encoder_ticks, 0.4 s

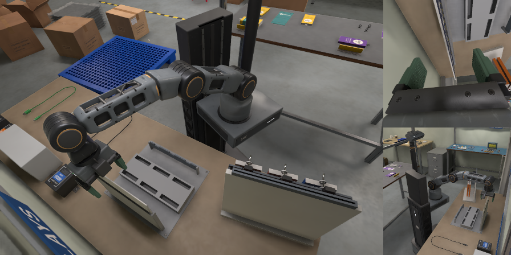R joints 82 52 35 9 96 -103, 175 -583 272, 15 7 -99, -38 93 0, 86. Torso joints 521. Base. Camera 545 -506 786, -56 31 -77, 56 83 -7
2978,2636,2445,2155,3138,872,86,521,0,0,2048

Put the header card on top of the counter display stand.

2978,2627,2477,2157,3115,867,81,521,0,0,2048
